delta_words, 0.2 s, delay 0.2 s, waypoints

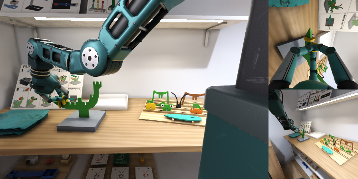R -341 183 588, 8 73 68, 53 -61 59, 1, tips 0 -6 152, 6 3 152, -12 7 152. Base. Camera 1073, 0 24 97, 100 0 0

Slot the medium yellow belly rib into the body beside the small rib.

R down 8 tipaway 0 open 6t500516491i481489486m522487485 B500500500
